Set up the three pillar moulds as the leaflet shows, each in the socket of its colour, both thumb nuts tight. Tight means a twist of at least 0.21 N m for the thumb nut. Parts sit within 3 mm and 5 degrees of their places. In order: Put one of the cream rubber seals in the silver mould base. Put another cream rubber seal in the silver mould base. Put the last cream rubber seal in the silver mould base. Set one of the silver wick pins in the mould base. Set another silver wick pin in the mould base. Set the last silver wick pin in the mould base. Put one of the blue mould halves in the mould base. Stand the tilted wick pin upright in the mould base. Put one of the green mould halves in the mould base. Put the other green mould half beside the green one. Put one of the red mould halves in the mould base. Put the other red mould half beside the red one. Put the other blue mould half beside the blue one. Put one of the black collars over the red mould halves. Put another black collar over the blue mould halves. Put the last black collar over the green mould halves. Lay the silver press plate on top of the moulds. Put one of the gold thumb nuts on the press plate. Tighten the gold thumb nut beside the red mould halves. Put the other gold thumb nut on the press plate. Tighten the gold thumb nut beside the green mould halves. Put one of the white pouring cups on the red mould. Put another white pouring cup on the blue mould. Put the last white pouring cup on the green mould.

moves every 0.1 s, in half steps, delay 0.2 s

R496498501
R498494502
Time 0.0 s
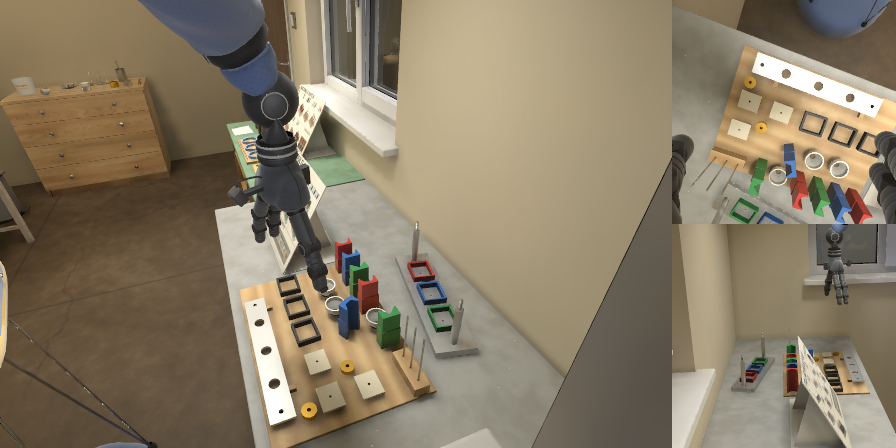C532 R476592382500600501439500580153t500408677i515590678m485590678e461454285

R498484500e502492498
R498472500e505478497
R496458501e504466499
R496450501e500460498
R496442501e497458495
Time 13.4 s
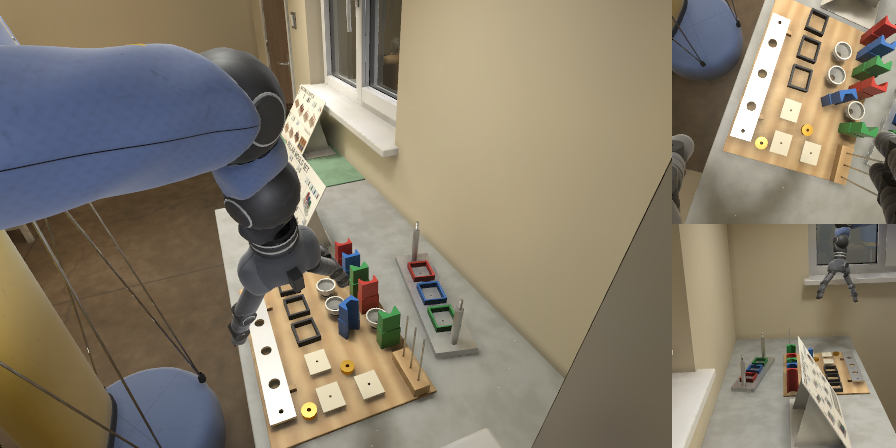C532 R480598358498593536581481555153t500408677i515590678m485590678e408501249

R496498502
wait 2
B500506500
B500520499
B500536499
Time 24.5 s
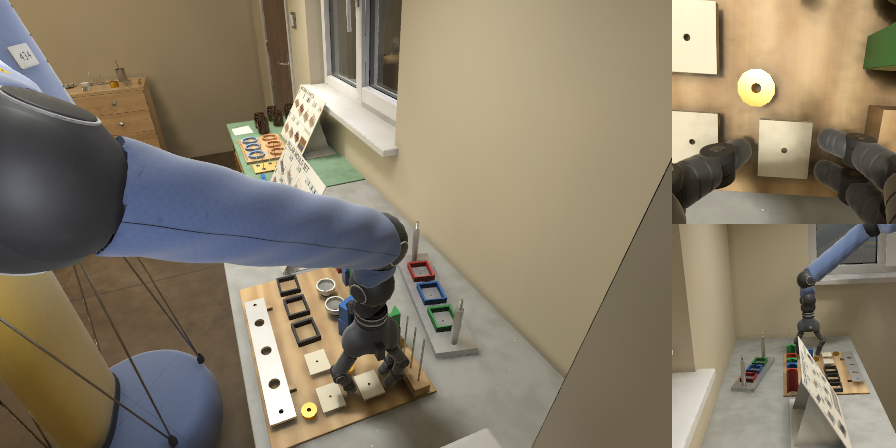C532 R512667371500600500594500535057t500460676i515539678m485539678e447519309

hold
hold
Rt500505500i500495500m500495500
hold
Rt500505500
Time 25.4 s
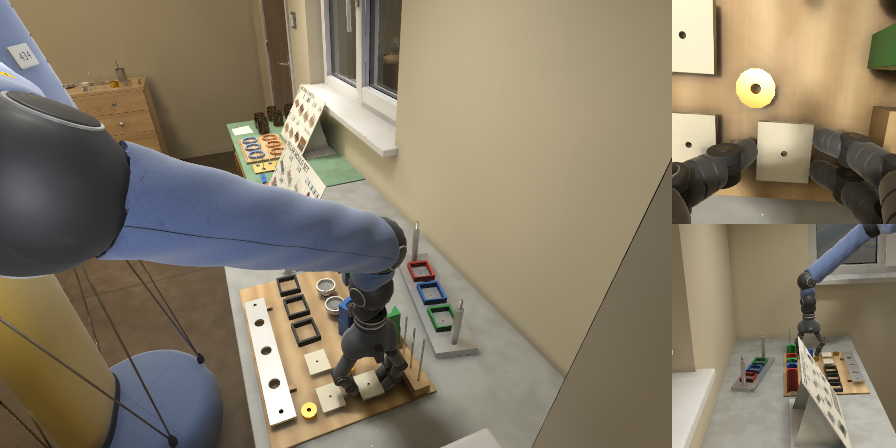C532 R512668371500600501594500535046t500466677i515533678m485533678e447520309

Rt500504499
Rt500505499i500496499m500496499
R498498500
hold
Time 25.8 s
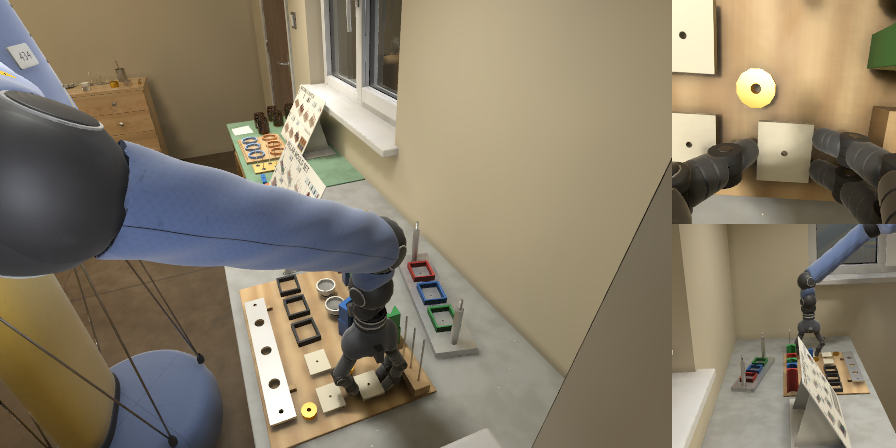C532 R512668371500600501594500535045t500466677i515534678m485534678e447520309

hold
R498484500
R498468500
R498444502e497476492
R498426504
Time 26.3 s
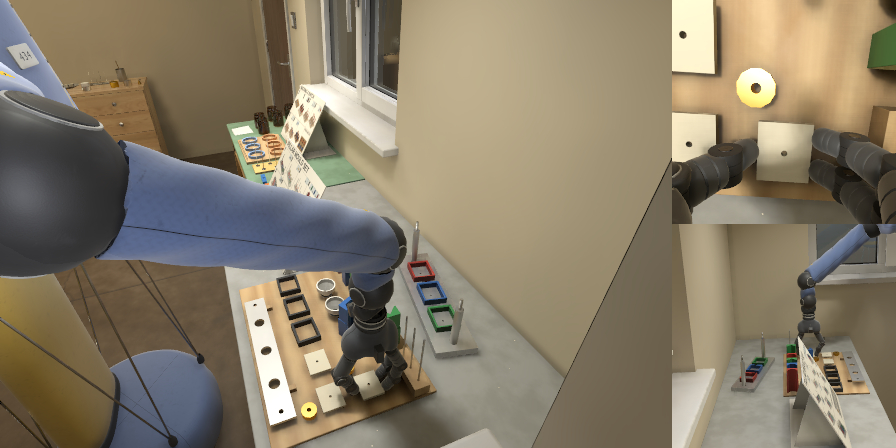C532 R512666371500600501594500535045t500466677i515533678m485533678e446519308

R501404508
R503394510
R510388523e502464498
R517390539498502502500e517466515
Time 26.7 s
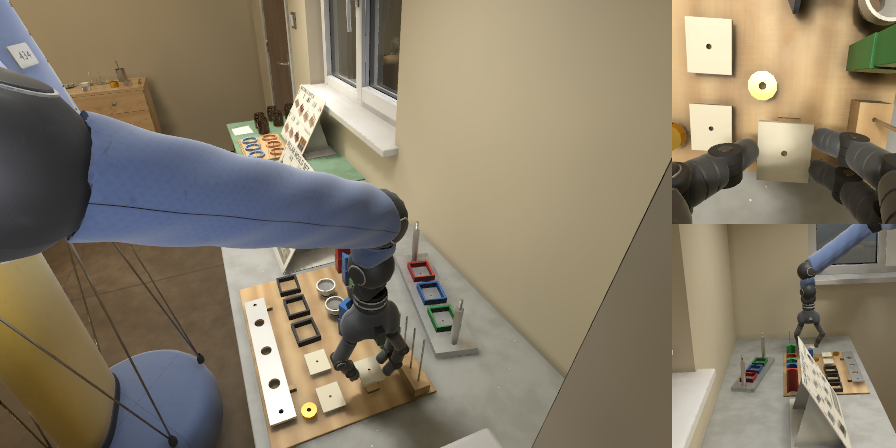C532 R512650372501600501594499535045t500466677i515533678m485533678e443511303

R528400560498504502500e534470534
R535418578498506502500e547478551
R544444595500508500500e558488568
R549470603500508500500
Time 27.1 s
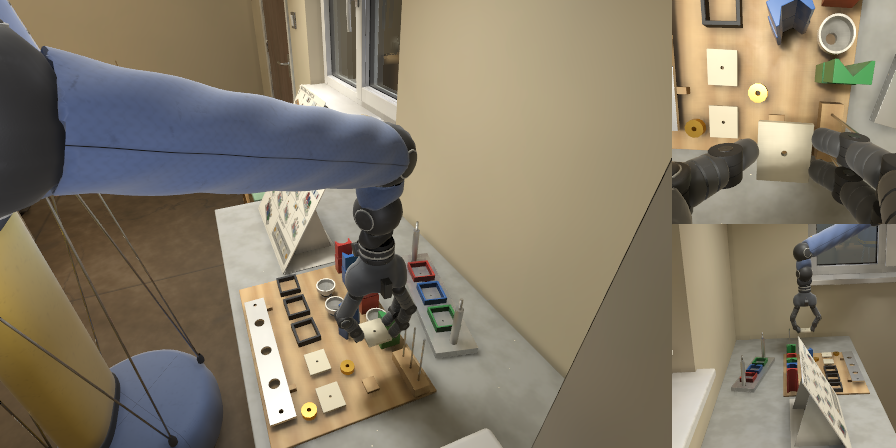C532 R516630381501600500594499533045t500466677i515533678m485533678e448505308

R551504609498508500500
R551526613498508500500
R551536613500508500500
R549540611502508498500e557528611
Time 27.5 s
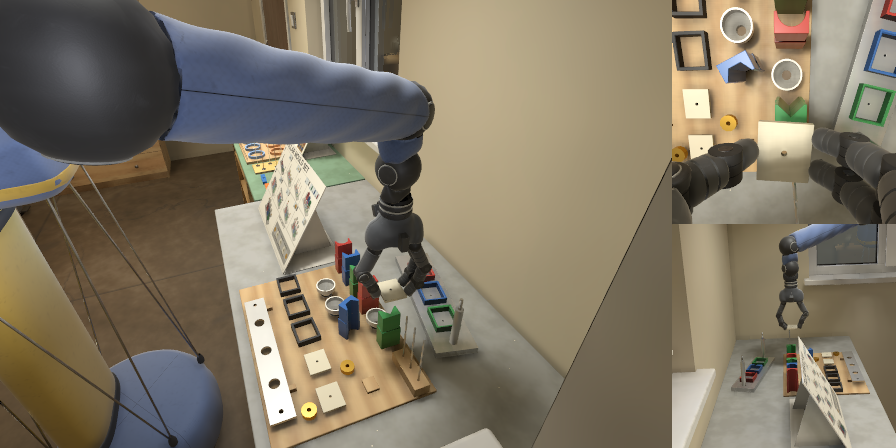C532 R527626402500600500596500528045t500466677i515533678m485533678e462506327

R549544609502508498500
R551544609500508496500
R551548609500508498500
R549550609500508498500
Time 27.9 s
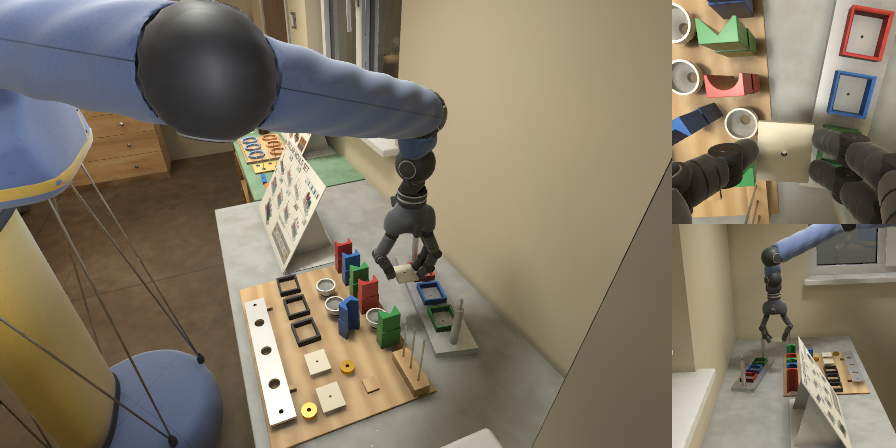C532 R538635425499600500598501522045t500466677i515533678m485533678e473512351

R549552605500508496500e527544633
R547554599500508496500e517544631
R537552582e507544616
R526550560500504496500e502546596
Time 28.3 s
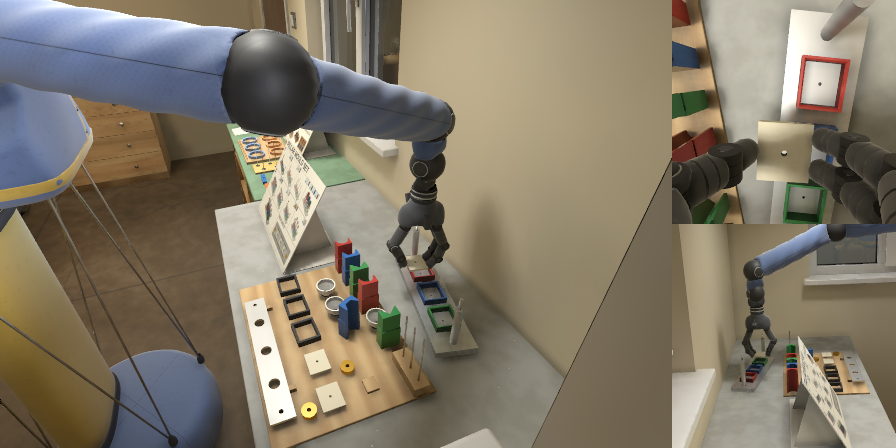C532 R549647447499600500599501516045t500466677i515533678m485533678e479521379

R516538535e498536564
R507528518e497528540
R502512504
hold
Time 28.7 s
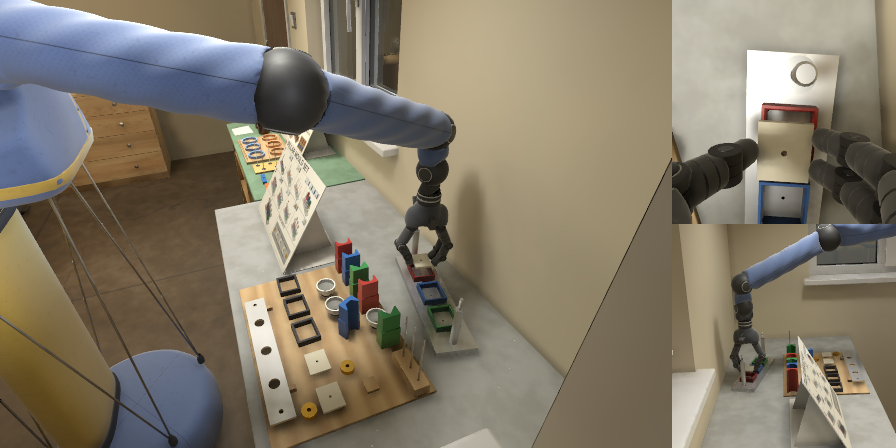C532 R554657458499600500599501513045t500466677i515533678m485533678e479527392

hold
hold
R498500500502500500500
R498504500504500500500
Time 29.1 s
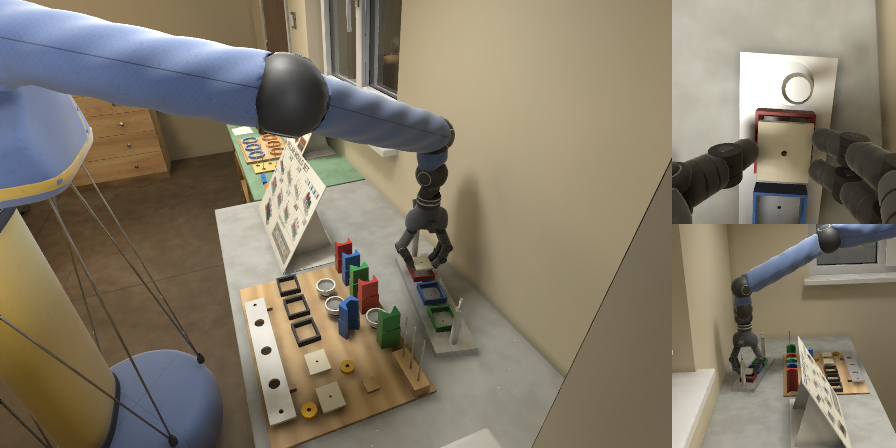C532 R554658459500600500599500513045t500466677i515533678m485533678e479528392

R496508498506500500500
R496508498
R496506498
R496504500502500500500
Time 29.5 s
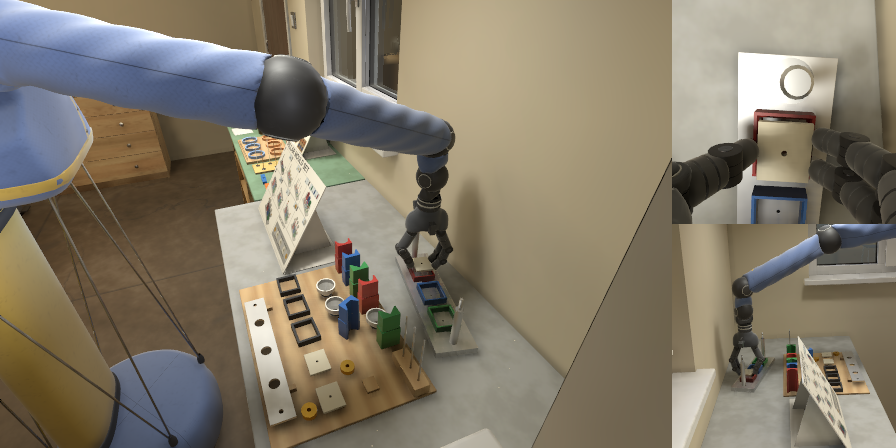C532 R554660459500600503599500513045t500466677i515533678m485533678e478529390

hold
Rt500503499i500497499m500497499
Rt500501500i500499500m500499500
Rt500499500i500501500m500501500
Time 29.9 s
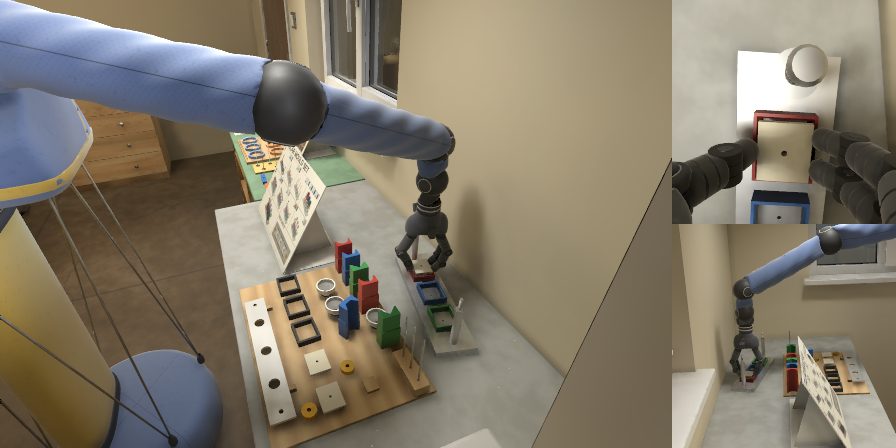C532 R554661459500600504599500513045t500466677i515533678m485533678e478530390

Rt500498500i500503500m500503500
Rt500497500i500504500m500504500
Rt500496500i500504500m500504500
hold
Ri500501500m500501500
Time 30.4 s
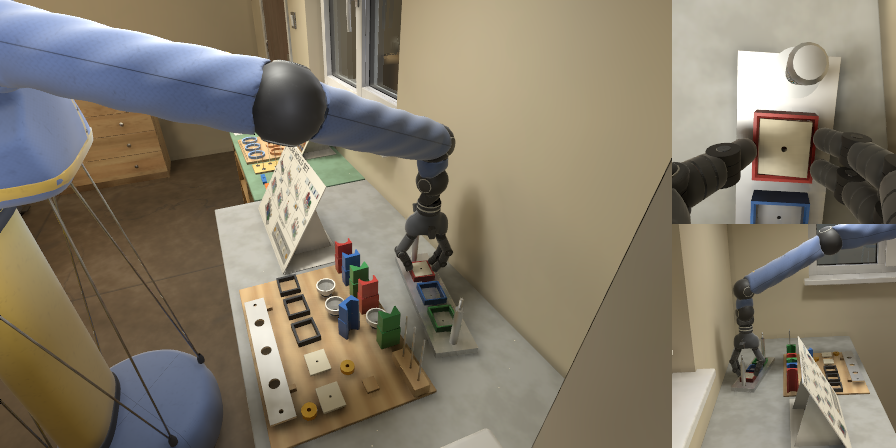C532 R554661458500600504599500513052t500463677i515537678m485537678e478530390

hold
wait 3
R496482498
R491468493500496500500t500496500i500504500m500504500
R482452477500488500500t500495500i500505500m500505500
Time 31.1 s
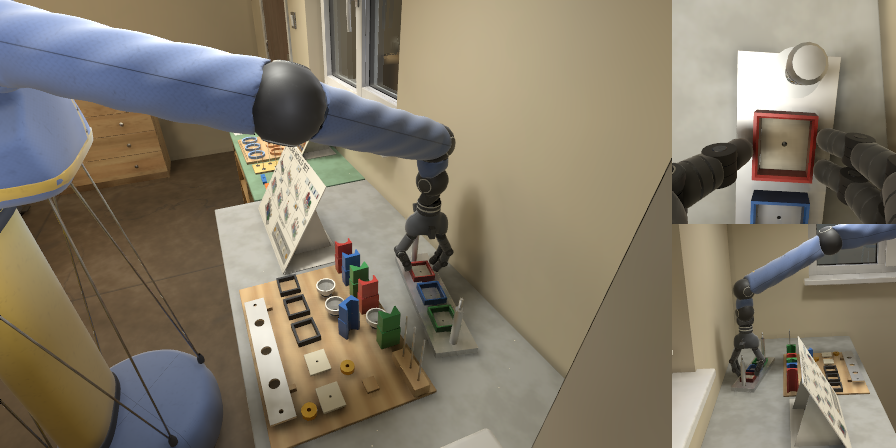C532 R554660458500600504599500513055t500461677i515538678m485538678e478529389

R469446460498478500500
R456436439498466500500e497450420
R445432423500456500500e492442400
R438434410500450502500t500499500e485444395
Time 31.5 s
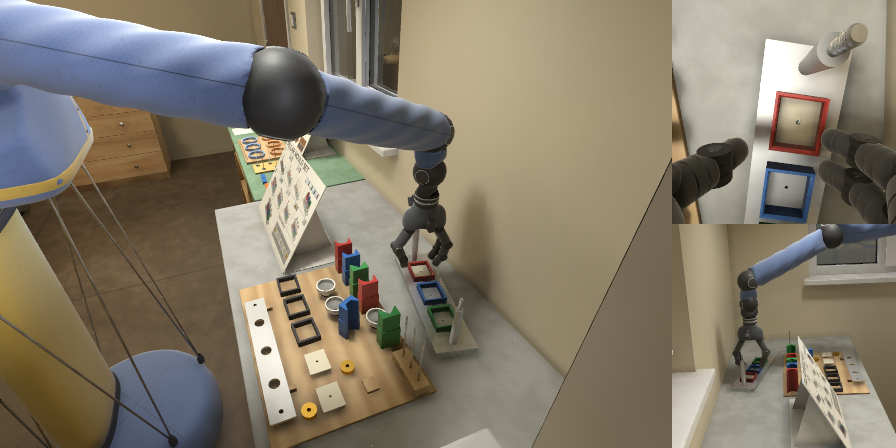C532 R547648448500600503595499532064t500456677i515542678m485542678e478521375

R434440406498448504500e475452395
R430450402498446504500e471456400
R427460398498444502500e465460398
R427468394498442502500
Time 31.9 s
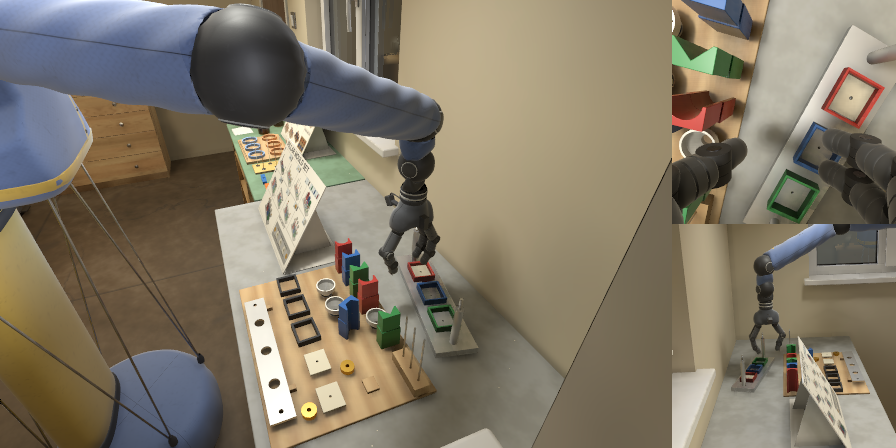C532 R536638431500600503579499561065t500456677i515543678m485543678e473509351

R425478393498440502500
R425486393498440502500
R425494393498440502500e446486407
R427506396498442502500e444488415
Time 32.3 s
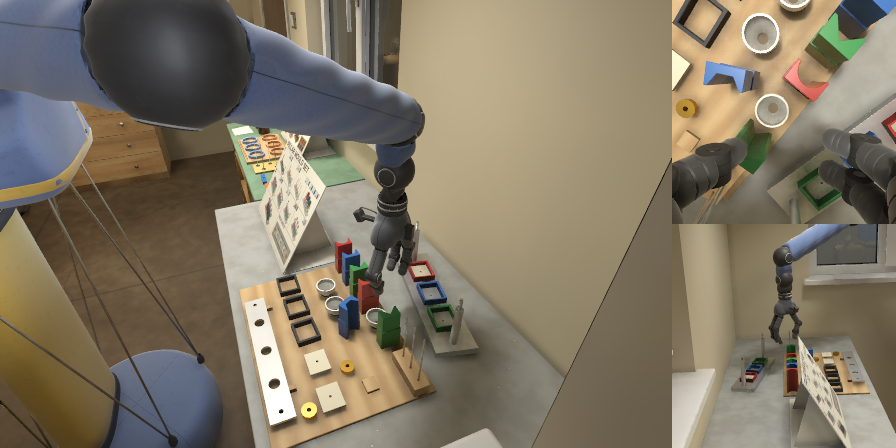C532 R521633408500600501547499588065t500456677i515543678m485543678e462503328

R427518396500442502500e443498418
R427532400500444500500e441504424
R430546402500446500500
R434556408500450500500
